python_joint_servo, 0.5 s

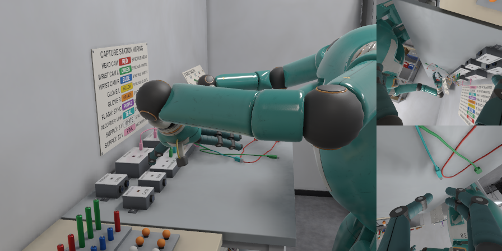R joints 56 58 -42 84 -71 101 4, 402 -233 887, -47 43 -77, -81 -56 18, 24, tips 0 -21 145, 12 20 146, -12 19 146. L joints 43 81 -28 92 -48 85 28, 411 301 995, -13 -73 -67, 97 6 -25, 126, tips 0 101 126, 12 -102 129, -12 -102 128. Torso joints 473. Base. Camera 209 1140 1275, 24 -94 -24, -97 -24 -3
right.servo_j([0.979, 1.011, -0.734, 1.473, -1.236, 1.770, 0.077])
right.gripper.move(0.024)
right.move_thumb(0.000, -0.021, 0.145)
right.move_index(0.012, 0.020, 0.146)
right.move_middle(-0.012, 0.019, 0.146)
left.servo_j([0.753, 1.419, -0.493, 1.610, -0.834, 1.484, 0.481])
left.gripper.move(0.126)
left.move_thumb(0.000, 0.101, 0.126)
left.move_index(0.012, -0.102, 0.129)
left.move_middle(-0.012, -0.102, 0.128)
torso.move(0.473)
base.move(0.000, 0.000, 0.000)

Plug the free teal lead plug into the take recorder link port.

right.servo_j([0.942, 0.955, -0.780, 1.302, -1.170, 1.795, 0.015])
right.move_index(0.012, 0.021, 0.146)
left.servo_j([0.753, 1.418, -0.494, 1.610, -0.835, 1.485, 0.481])
left.move_thumb(0.000, 0.103, 0.125)
